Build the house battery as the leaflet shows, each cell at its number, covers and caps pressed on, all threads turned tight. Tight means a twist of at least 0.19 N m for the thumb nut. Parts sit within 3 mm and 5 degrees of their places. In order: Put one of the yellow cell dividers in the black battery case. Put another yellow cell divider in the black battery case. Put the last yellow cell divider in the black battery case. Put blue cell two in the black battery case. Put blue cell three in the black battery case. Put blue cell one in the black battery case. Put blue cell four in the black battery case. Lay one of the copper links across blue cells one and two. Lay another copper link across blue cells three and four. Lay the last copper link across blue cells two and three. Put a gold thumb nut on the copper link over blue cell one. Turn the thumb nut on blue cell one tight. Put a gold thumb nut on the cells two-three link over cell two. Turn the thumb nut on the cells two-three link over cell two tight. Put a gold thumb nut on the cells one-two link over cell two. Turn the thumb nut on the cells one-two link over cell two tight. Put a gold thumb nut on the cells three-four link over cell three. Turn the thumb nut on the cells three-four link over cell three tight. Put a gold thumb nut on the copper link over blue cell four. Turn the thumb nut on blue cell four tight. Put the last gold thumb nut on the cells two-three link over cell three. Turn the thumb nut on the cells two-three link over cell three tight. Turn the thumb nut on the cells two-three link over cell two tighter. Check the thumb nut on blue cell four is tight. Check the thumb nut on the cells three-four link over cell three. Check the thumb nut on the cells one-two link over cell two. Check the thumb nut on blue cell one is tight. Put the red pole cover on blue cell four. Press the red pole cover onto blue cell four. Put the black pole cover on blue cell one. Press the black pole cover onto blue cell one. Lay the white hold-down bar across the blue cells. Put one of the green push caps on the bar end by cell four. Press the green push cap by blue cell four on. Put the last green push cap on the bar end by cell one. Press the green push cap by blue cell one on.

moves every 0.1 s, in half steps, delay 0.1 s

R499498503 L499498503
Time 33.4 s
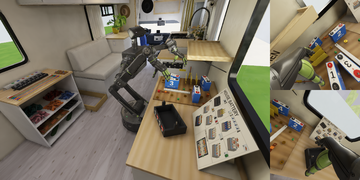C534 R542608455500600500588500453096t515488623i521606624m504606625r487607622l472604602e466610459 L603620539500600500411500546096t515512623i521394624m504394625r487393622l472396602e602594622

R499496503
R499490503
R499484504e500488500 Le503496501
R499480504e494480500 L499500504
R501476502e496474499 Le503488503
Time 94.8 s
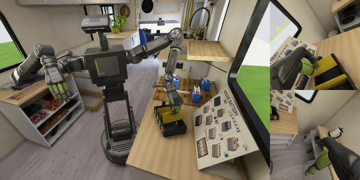C534 R405581382500600500555500416096t515488623i521606624m504606625r487607622l472604602e328572414 L553638393506599484481517597000t514462624i522450625m505450625r489457556l478458551e568540474

L499484503
L498478501
L498478501
L499484503
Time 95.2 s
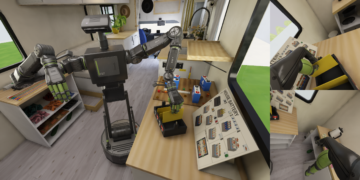C534 R405581382500600500555500416096t515488623i521606624m504606625r487607622l472604602e328572414 L553635393506599484481517597000t514462624i522450625m505450625r489457556l478458551e567538475

hold
hold
hold
L495500504499504503500
L491502505499508504500
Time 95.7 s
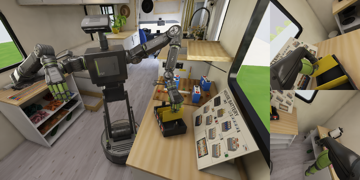C534 R405581382500600500555500416096t515488623i521606624m504606625r487607622l472604602e328572414 L553634393505599484481517597000t514462624i522450625m505450625r489457556l478458551e566537476

L495506504499506504500
L500508500
L502504499
Lt502479491i498510496m500508496
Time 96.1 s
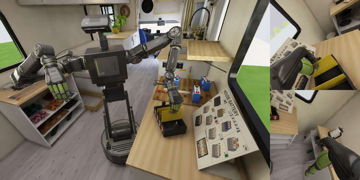C534 R405581382500600500555500416096t515488623i521606624m504606625r487607622l472604602e328572414 L552636394502599484484517597000t514462624i522450625m505450625r489457556l478458551e567539476

hold
hold
L499498503
hold
L499498503
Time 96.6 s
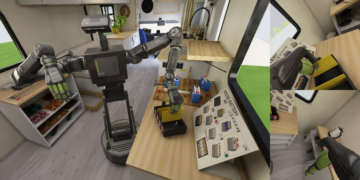C534 R405581382500600500555500416096t515488623i521606624m504606625r487607622l472604602e328572414 L552636394502599483484517597000t514461624i522450625m506450625r489457556l478458551e567539476

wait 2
L499500503
L501502502
L502502499
L502502499
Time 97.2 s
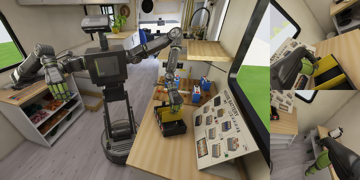C534 R405581382500600500555500416096t515488623i521606624m504606625r487607622l472604602e328572414 L553637393502599483484517597000t514461624i522450625m506450625r489457556l478458551e568540476

L500506500
L499506503
L499504503
hold
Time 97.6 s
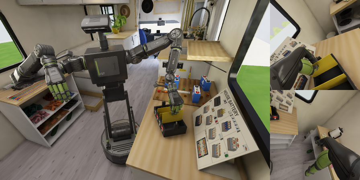C534 R405581382500600500555500416096t515488623i521606624m504606625r487607622l472604602e328572414 L553639393502599483484517597000t514461624i522450625m506450625r489457556l478458551e568542476

hold
hold
L499522503
L499548503
L501554502e517554489
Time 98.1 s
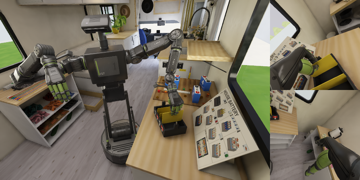C534 R405581382500600500555500416096t515488623i521606624m504606625r487607622l472604602e328572414 L553641393502599483484517597000t514461624i522450625m506450625r489457556l478458551e569544476

L501544502e511544490
L499528503e506530494
L499516503
L498506501
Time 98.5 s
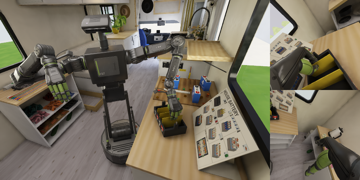C534 R405581382500600500555500416096t515488623i521606624m504606625r487607622l472604602e328572414 L553651394502599484484516597000t514461624i522450625m506450625r489457556l478458551e572554474

L498502501
hold
hold
L499498503
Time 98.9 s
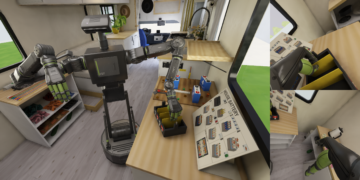C534 R405581382500600500555500416096t515488623i521606624m504606625r487607622l472604602e328572414 L553652393502599483484517597000t514461624i522450625m506450625r489457556l478458551e572555474

hold
Lt500484494i499508497m500506497
Lt500495498i500503499m500502499
Lt500501500i500499500m500499500
Lt500503500i500497500m500497500
Lt500504500i499494501m500495500
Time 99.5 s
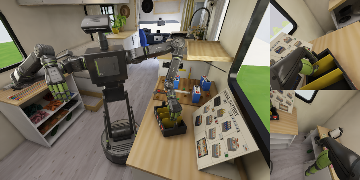C534 R405581382500600500555500416096t515488623i521606624m504606625r487607622l472604602e328572414 L553652394502599483484517597000t514463624i523449626m506448625r489457556l478458551e572555474

Lt500507500i500486500m500490500r500502504l501501504
Lt501505500i500491499r500501504l500501503
Lt501501500i501495499m500495500r500502507l501502505
Li501500500l500501502
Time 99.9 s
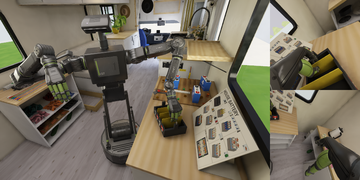C534 R405581382500600500555500416096t515488623i521606624m504606625r487607622l472604602e328572414 L553652394502599484484517597016t515469624i523438625m506439625r490458559l478459554e572555474

Lr500500504
Lr500500502l500500502
Lr500500502
hold
L499492503r500500502l501500502
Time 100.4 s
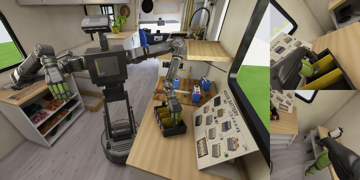C534 R405581382500600500555500416096t515488623i521606624m504606625r487607622l472604602e328572414 L553652394502599484484517597014t515468624i524439626m506439625r490459565l478460557e572555474

L499480503
L498452501
L499430503l500500501
L499446503
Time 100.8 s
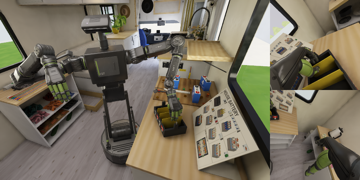C534 R405581382500600500555500416096t515488623i521606624m504606625r487607622l472604602e328572414 L553646393502599483484517597014t515468624i524439626m506439625r490459566l479461559e570547476

L499480503
hold
hold
hold
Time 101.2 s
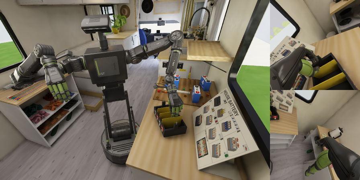C534 R405581382500600500555500416096t515488623i521606624m504606625r487607622l472604602e328572414 L553641393502599483484517597014t515468624i524439626m506439625r490459566l478461559e570545476

hold
L516496522500492500500t500513500i500487500m500487500
L537496542503482501500t500521500i500479500m500479500e499486532
L556494561503476501500e494478543
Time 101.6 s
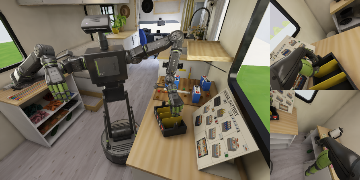C534 R405581381500600500555500416096t515488623i521606624m504606625r487607622l472604602e328572414 L556641396503599484480516597027t515474624i524432626m507432625r490459566l478461559e570544480

L568494571504472501500e491474550
L570496575504470501500e488474549
L570496575506470500500
L570496575506470500500
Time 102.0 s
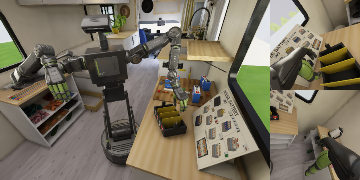C534 R405581382500600500555500416096t515488623i521606624m504606625r487607622l472604602e328572414 L568641409504599487463514592056t515488624i524418626m507418625r490459566l478461559e568540489

L572494576505468502500
L570494575505468502500
L570496575504470501500
L570496577504470501500
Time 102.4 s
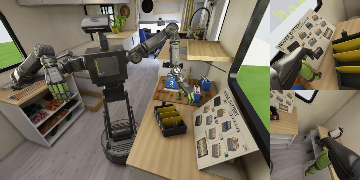C534 R405581382500600500555500416096t515488623i521606624m504606625r487607622l472604602e328572414 L585640428505600492440509580056t515489624i524418626m507418625r490459566l478461559e564534499

L570494577505470502500e485478512
L570494575505470502500
L569496573505470502500
L571496572503468503500
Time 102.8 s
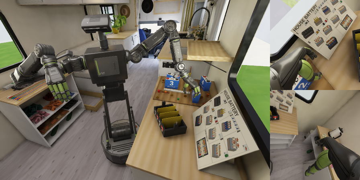C534 R405581382500600500555500416096t515488623i521606624m504606625r487607622l472604602e328572414 L601639445505600496424506564056t515489624i524418626m507418625r490459566l478461559e561530502

L572494574503468503500
L570494575503470503500
L566494572503472503500
L559494562503474503500
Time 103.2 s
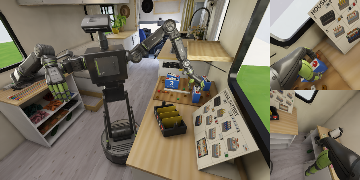C534 R405581382500600500555500416096t515488623i521606624m504606625r487607622l472604602e328572414 L615639459502600499412503548056t515489624i524418626m507418625r490459566l478461559e560530502

L545496548503480501500
L522496526502490499500
L506498511500496500500
hold
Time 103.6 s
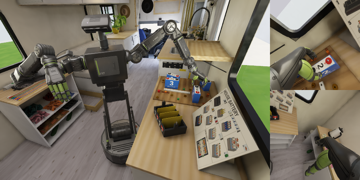C534 R405581382500600500555500416096t515488623i521606624m504606625r487607622l472604602e328572414 L624638469501600501406500534056t515489624i524418626m507418625r490459566l478461559e561530500

hold
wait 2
L497496499
L497496497
hold
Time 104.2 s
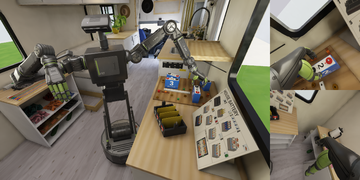C534 R405581382500600500555500416096t515488623i521606624m504606625r487607622l472604602e328572414 L625638469501600501406500534056t515489624i524418626m507418625r490459566l478461559e561530500

hold
hold
L499524503
L499548503
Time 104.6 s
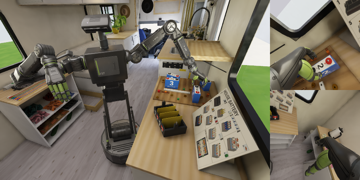C534 R405581382500600500555500416096t515488623i521606624m504606625r487607622l472604602e328572414 L625639469501600501406501534056t515489624i524418626m507418625r490459566l478461559e561530500

L499548503
L498532501
L498520501
L498510501
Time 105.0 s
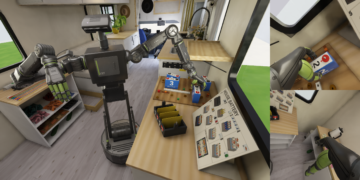C534 R405581382500600500555500416096t515488623i521606624m504606625r487607622l472604602e328572414 L625649469501600501406500534056t515489624i524418626m507418625r490459566l478461559e566539503

hold
hold
hold
Lt500493500i500505500m500505500
hold
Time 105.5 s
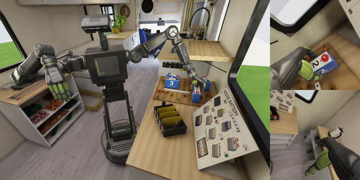C534 R405581382500600500555500416096t515488623i521606624m504606625r487607622l472604602e328572414 L625649470501600501406500534056t515489624i524418626m507418625r490459566l478461559e566539503

Li500505500m500505500
Lt500496500i500505500m500505500
Lt500501500i500505500m499500500
Lt501488499i499506499m500506499r500500498l501500499
Lt502473494i499513497m500512496r500500497l501500497
Lt503462488i498518495m500518494
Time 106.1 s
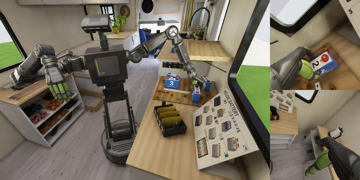C534 R405581382500600500555500416096t515488623i521606624m504606625r487607622l472604602e328572414 L625649469501600501406500534044t515483624i523424626m506424625r490459566l479461559e566539503

Li498519496r500500497l501500497
Lt503463487i498521495m499520494r500500497
Ll501499498
Lr500500497l500500498
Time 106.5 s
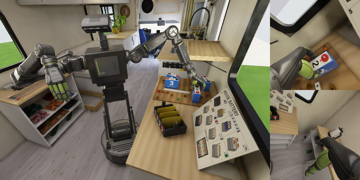C534 R405581382500600500555500416096t515488623i521606624m504606625r487607622l472604602e328572414 L625650469501600501406500534042t515480624i523424625m507424625r490460562l479460555e566539503

hold
Lr500499497l500500498
L496496501
L496486501
L496474499500502500500r500499498l500499499
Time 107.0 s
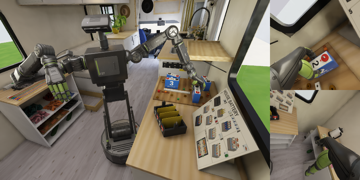C534 R405581382500600500555500416096t515488623i521606624m504606625r487607622l472604602e328572414 L625649470500600501406500534042t515480624i523424625m507424625r490459558l479460553e566539503

L494458496501508497500
L492444490501514496500
L484434485499522498500r500499499l500499499
L479438482500528500500
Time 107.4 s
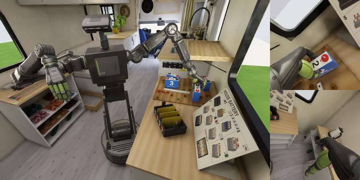C534 R405581382500600500555500416096t515488623i521606624m504606625r487607622l472604602e328572414 L623642467501600501410500543042t515481624i523424625m507424626r490458557l478459552e562533504

L479444478500534500500
L477450478498536501500
L479448478498536501500
L477448478500534500500
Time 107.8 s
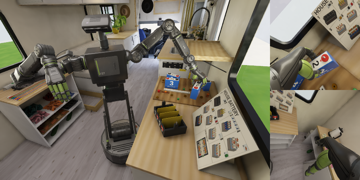C534 R405581382500600500555500416096t515488623i521606624m504606625r487607622l472604602e328572414 L619632462501600501424500566042t515481624i523424625m507424626r490457556l478458551e558528507

L477448477500534500500e485490518
L474448475500536500500e489496521
L477450478499534498500e488494515
L479452482499530498500e490494508
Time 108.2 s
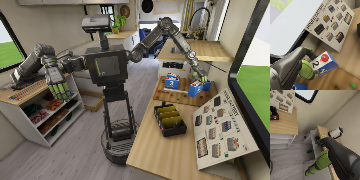C534 R405581382500600500555500416096t515488623i521606624m504606625r487607622l472604602e328572414 L614624457501600502444499583042t515481624i524424625m507424626r490457556l478458551e555526511

L481458483498526501500e494496506
L484464485498522501500
L488472490500516500500
L489476493500510500500
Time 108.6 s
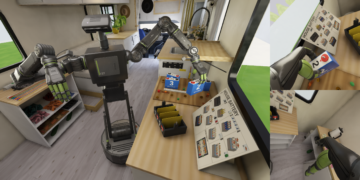C534 R405581382500600500555500416096t515488623i521606624m504606625r487607622l472604602e328572414 L611618453501600501459499591042t515481624i524424625m507424626r490457556l478458551e553525512

L493482498500506500500
hold
hold
hold
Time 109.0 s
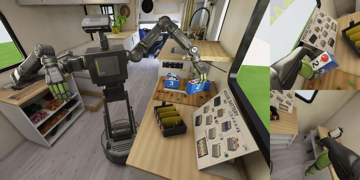C534 R405581382500600500555500416096t515488623i521606624m504606625r487607622l472604602e328572414 L611617453501600501461499592042t515481624i524424625m507424626r490457556l478458551e553525512

hold
L496488501
hold
L494486502
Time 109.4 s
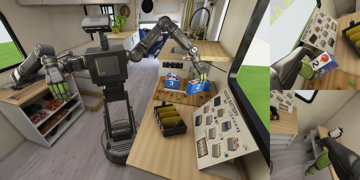C534 R405581382500600500555500416096t515488623i521606624m504606625r487607622l472604602e328572414 L611617453501600501461499592042t515481624i524424625m507424626r490457556l478458551e553525512

hold
hold
hold
B500497497
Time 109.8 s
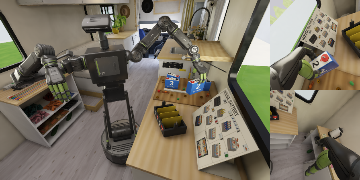C534 R405581382500600500555500416096t515488623i521606624m504606625r487607622l472604602e328572414 L611617453501600501461499592042t515481624i524424625m507424626r490457556l478458551e553525512

B498487490
B496473479
B494460469
B493451461
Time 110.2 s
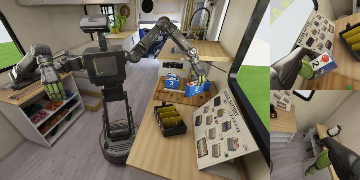C534 R390580384499600500550500413096t515488623i521606624m504606625r487607622l472604602e313572421 L600618443501600501466499594042t515481624i523424625m506424626r490457556l478458551e543524506

L485482501 B491445457
B491444455
B492447458
B493454463
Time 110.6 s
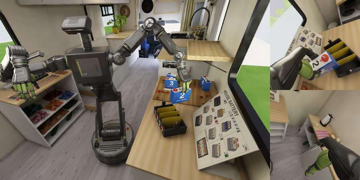C534 R354581390500600500539500408096t515488623i521606624m504606625r487607622l472604602e288572434 L569616424502600501478499598042t515481624i524424625m507424626r490457556l478458551e527524495

B494464471
B496476480
B499490491
hold
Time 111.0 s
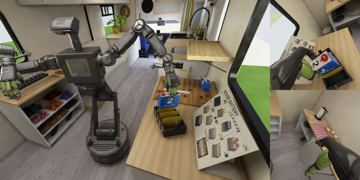C534 R333581397500600500532500405096t515488623i521606624m504606625r487607622l472604602e268572446 L549616414502600501486499599042t515481624i524424625m507424626r490457556l478458551e511526486

hold
hold
hold
hold
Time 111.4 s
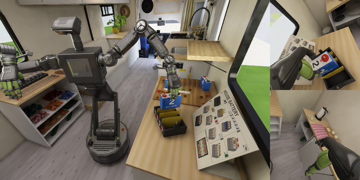C534 R335581396499600500532500405096t515488623i521606624m504606625r487607622l472604602e268572447 L552617414501600501485499599042t515481624i524424625m507424626r490457556l478458551e511525487

hold
hold
hold
hold
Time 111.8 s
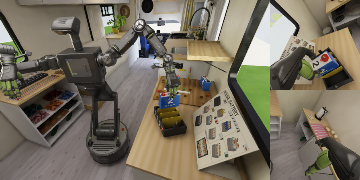C534 R334581397500600500532500405096t515488623i521606624m504606625r487607622l472604602e268572447 L551616415502600501485499599042t515481624i524424625m507424626r490457556l478458551e511525487

L501500485513500500500
L500508470525500499500
L500516470528500501500
L501518480520500501500
